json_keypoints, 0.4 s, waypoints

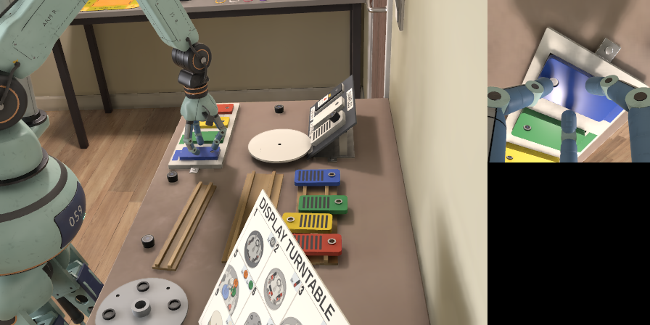R 327 311 44, -1 0 -100, -100 2 1, 40, tips 0 -27 147, 25 14 147, -24 14 147. Base. Camera 659 -982 803, -15 84 -53, 99 12 -10
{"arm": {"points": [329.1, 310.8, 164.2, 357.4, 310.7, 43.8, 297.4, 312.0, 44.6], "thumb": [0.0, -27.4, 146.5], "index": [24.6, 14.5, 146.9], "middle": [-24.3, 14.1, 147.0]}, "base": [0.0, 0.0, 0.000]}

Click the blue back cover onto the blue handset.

{"arm": {"points": [320.3, 310.5, 163.3, 343.4, 310.8, 43.2, 296.1, 311.5, 43.5], "thumb": [0.0, -24.5, 147.1], "index": [21.2, 12.5, 147.1], "middle": [-21.0, 12.2, 147.1]}}
